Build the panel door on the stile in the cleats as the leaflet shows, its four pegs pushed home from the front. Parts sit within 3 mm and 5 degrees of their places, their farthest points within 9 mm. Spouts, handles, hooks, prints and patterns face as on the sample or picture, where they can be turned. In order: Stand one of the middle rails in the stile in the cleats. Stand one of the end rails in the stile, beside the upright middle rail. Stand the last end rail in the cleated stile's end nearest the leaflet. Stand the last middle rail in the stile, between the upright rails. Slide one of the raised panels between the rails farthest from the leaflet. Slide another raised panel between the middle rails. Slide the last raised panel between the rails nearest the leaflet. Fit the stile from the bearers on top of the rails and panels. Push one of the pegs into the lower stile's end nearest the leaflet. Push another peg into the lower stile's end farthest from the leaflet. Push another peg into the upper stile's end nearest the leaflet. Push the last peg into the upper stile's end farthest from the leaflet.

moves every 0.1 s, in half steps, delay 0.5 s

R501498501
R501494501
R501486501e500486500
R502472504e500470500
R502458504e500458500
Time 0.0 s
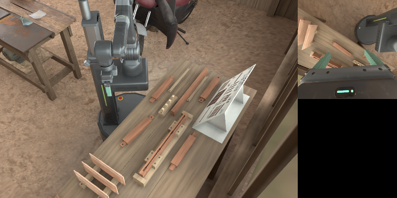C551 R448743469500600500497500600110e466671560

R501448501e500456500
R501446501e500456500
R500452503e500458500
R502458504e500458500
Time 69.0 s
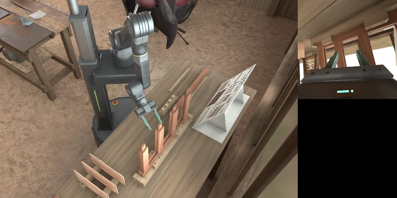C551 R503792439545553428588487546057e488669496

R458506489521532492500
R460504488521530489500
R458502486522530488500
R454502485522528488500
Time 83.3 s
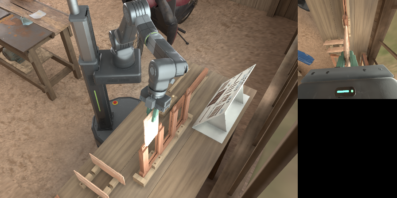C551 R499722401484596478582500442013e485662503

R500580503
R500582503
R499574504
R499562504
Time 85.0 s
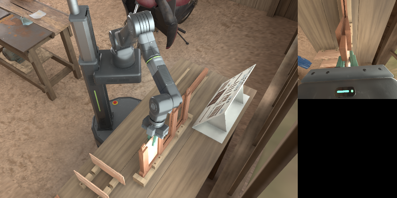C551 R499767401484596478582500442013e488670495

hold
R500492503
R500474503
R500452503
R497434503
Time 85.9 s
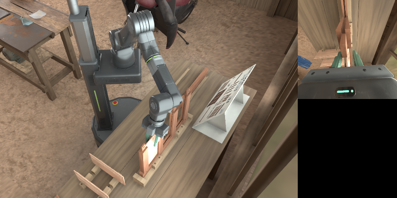C551 R499763401484596478582500442033e488669496

R453490528509520470500
R453504525509520470500
R451510521509520470500
R448516515510522471500
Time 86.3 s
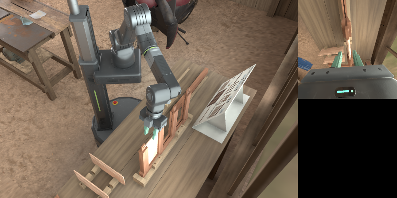C551 R495750404491598481578495438033e482663501

R445522510510522471500
R439530501509522470500
R433534496509522470500
R429540492509524470500
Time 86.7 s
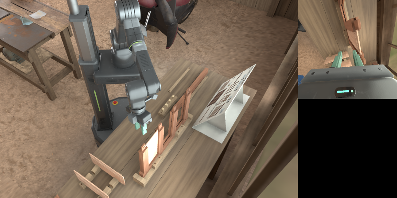C551 R485750409511599487566483426033e472659503

R427544488507524471500
R424546485507524471500
R421550485507524471500
R420550487507524471500
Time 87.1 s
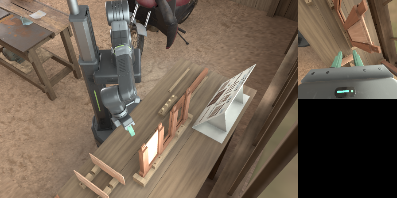C551 R472757409531595490548476416033e462660499

R422548488506524473500
R424546488506522473500
R426544489506522470500
R429542489506524470500
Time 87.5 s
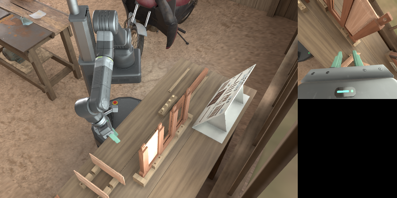C551 R455767405549587488526473407033e448668490

R430540490506524473500
R432538489504524471500
R432538489504524471500
R430538488504524471500
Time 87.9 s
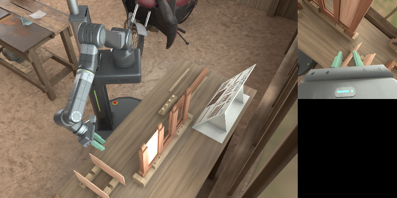C551 R438777402564575483504474403033e433679484

R433538487503524473500
R430540488503526473500
R430540488502526472500
R430542490502526472500
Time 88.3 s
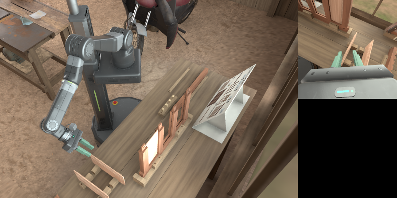C551 R423786399574561473482480404033e418692480

R433542490502526472500
R446540488502522474500
R460538488500518479500
R482528487499514486500
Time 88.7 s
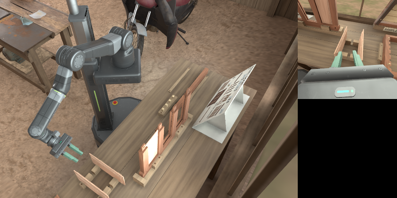C551 R405796396580544458458490410033e404708479

R498518487500510492500
R507506490
R507504495
hold
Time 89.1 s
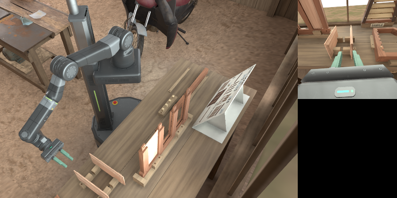C551 R395804394580531448446499416033e394724480

hold
hold
hold
R503498503
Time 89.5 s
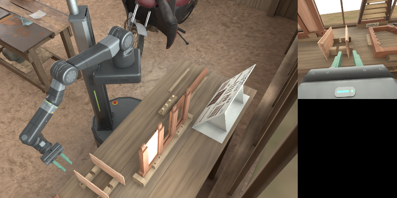C551 R395807391578528445442501419033e394728480

R504498501
R506498500
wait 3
R518504492
R536510479
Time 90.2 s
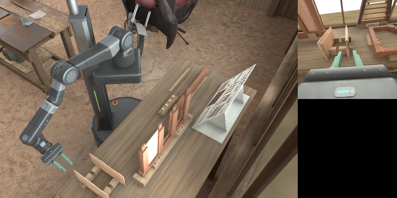C551 R395807391578528445442501419033e394728480

R552516467
R558518461
R556520462
R548516468
R536510479499500501500
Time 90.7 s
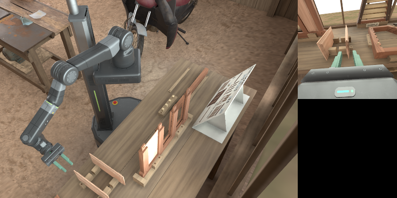C551 R398808389578528445442501419033e396729478

R522506488
R514502494
R508500497
hold
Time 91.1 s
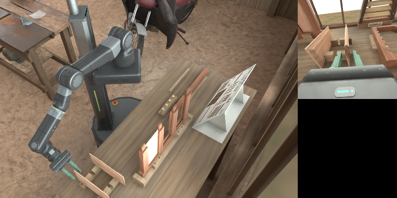C551 R409812381578528445442501418033e403733473

hold
hold
R501498501500500500466
hold
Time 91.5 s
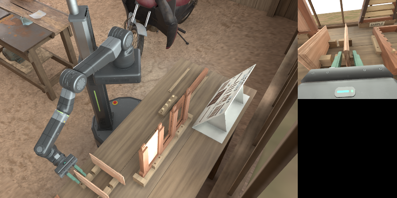C551 R413813378578528445442501418033e405734472

hold
hold
hold
hold
R502486504
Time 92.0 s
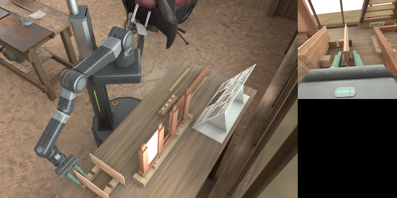C551 R414814378578528445442501418019e405735472

R502464504
R501444501
R503436503
R510428509497494503500
R519414520496486507500
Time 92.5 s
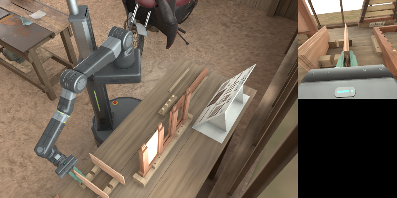C551 R414812378578529445442501419013e405734472

R531404531495478514500
R541404541495472520500
R547408546495470523500
R547414549495468523500
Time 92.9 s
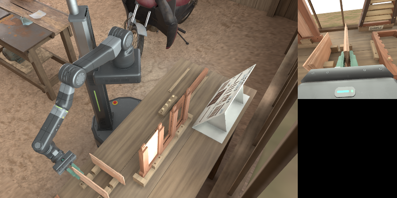C551 R415798379579530447444499417013e406722474

R549420550497468524500
R552424550497470524500
R554428547498472526500
R556432543497472527500
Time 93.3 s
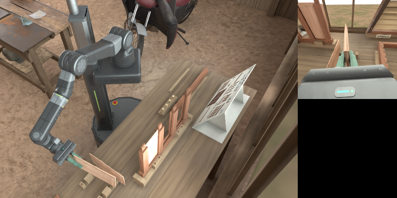C551 R422781386583539460460490409013e412702477

R558434540496474529500
R561436537496474529500
R562436535497476530500
R562436533496476531500
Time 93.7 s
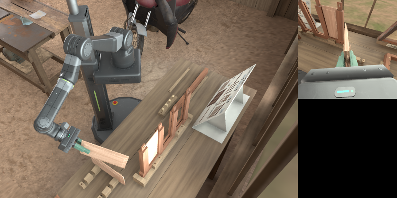C551 R432765396581554477483483403013e422685483

R562434533494476530500
R564434534493478529500
R565432535494478530500
R565428538494476530500
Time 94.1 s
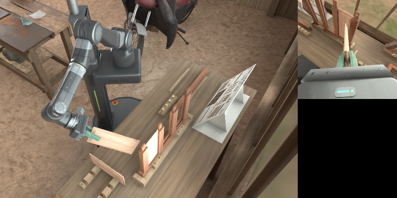C551 R444751404570571490507480402013e436671490

R566426541494476530500
R564426542494478530500
R566426541494478530500
R565430538494478530500
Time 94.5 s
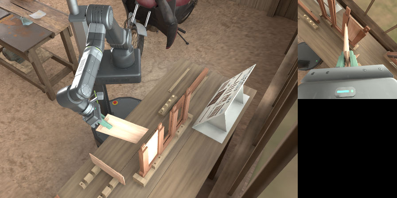C551 R458738411552585497528480406013e449659500

R567432534491478530500
R571436529490480529500
R578442525489480530500
R584448517487478529500
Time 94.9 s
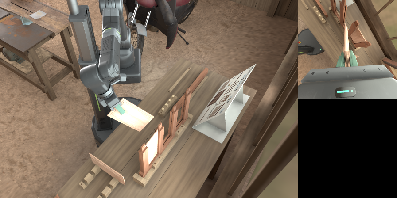C551 R471722419531595500548485414013e460651511

R590454512486478528500
R594462510484478526500
R595474508484478523500
R591484507482480519500
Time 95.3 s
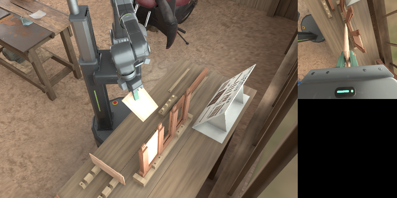C551 R486709425509600497563492423013e470648520

R572498507487484515500
R546508506492490509500
R520510505
R504508504
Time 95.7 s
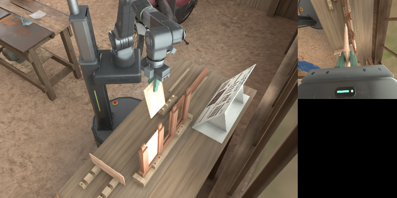C551 R507701427490598485576498435013e481649523

R499504501
R499500501
hold
hold
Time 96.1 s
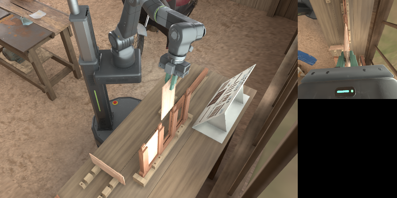C551 R518702428484596477581500442013e487650524

hold
hold
R496498504
R494498503
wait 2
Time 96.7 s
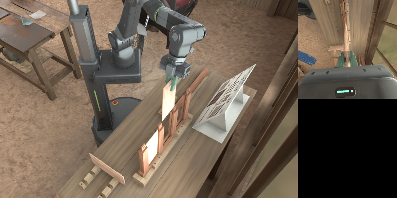C551 R518703428484596478581500442013e487650524

hold
R499510501
R497524500
R496538502
R497542503
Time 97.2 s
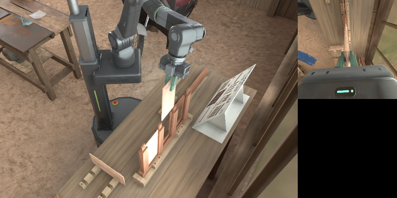C551 R518703428484596478581500442013e487650524

R499536504
R500526503
R500516503
R499508501
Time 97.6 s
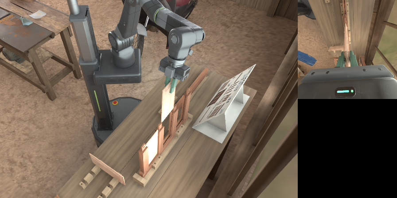C551 R517708428484596477581500442013e486650524

hold
R497498503
R499498504499498501500
hold
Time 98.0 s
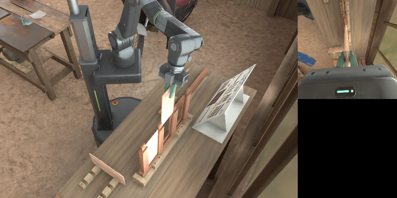C551 R517715428484596478581500442013e487650524

hold
R499520501
R499546501
R499568501
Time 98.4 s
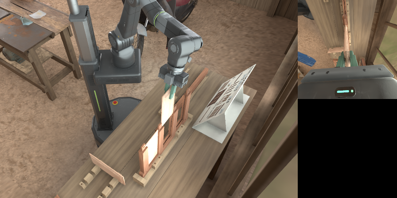C551 R517715428484596477582500442013e487650524

R499576504
R499582504
R500580503
R500580503
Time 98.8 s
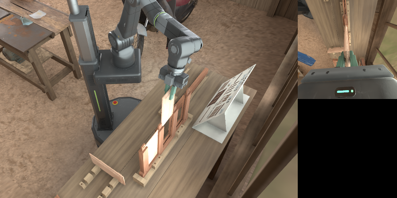C551 R517720428484596477582500442013e487650523

R499582504
R497582503
R499580501
R500572503
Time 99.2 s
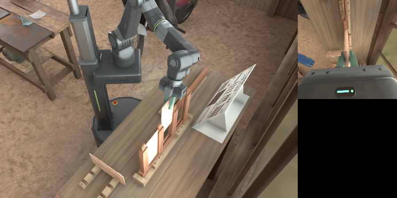C551 R518740428484596477582500442013e489652520

R499562504
R499542504
R497524503
R499510501
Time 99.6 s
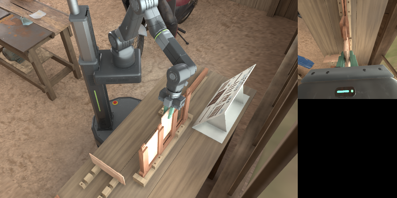C551 R517758428484596477582500442013e493657515

R499506501
hold
hold
R499502501500500500520
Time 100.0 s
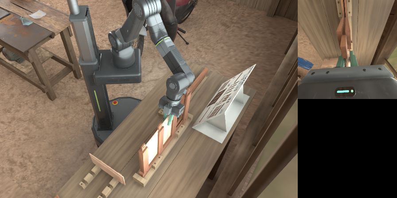C551 R518767428484596477582500442013e495660512

hold
hold
hold
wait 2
R499484501
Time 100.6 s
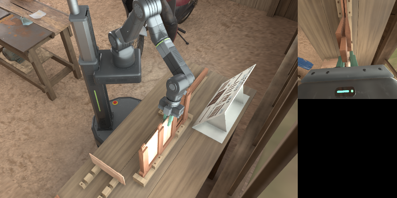C551 R518767428484596477582500442013e496660512

R499462501
R499440504
R499428504
R489432509504504493500
